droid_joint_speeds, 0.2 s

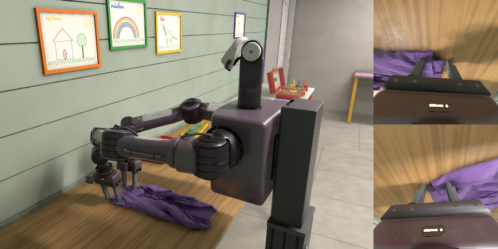R joints 89 -2 -115 37 -71 29 43, 609 -33 797, -9 15 -98, -100 -1 9, 50. L joints 89 11 -108 49 -72 21 42, 599 83 799, -8 -16 -98, 100 0 -8, 54. Torso joints 660. Base. Camera -254 885 1486, 49 -81 -31, -85 -52 0

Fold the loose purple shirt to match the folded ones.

[-0.01, -0.03, -0.03, -0.06, 0.01, 0.03, -0.02, 0.55, -0.03, -0.04, -0.02, -0.06, 0.02, 0.01, -0.01, 0.51, 0.000, 0.000, 0.000, 0.00]
